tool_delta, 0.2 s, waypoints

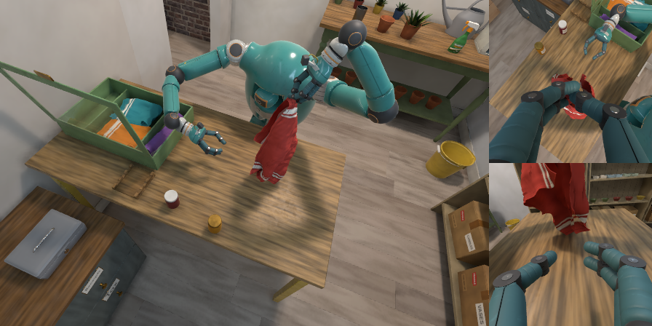R -25 879 706, 91 29 -30, -32 1 -95, 36, tips 0 -27 145, 12 26 147, -12 26 146. L 212 532 653, -49 86 -12, -22 1 98, 0, tips 0 3 143, 12 4 143, -12 -4 147. Base. Camera 1021, 8 81 58, 100 -9 0

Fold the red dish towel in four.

R498502508502501499499t500500500i500500500m500500500 L503493502499500524500t500484491i500507495m500518491 B500500500
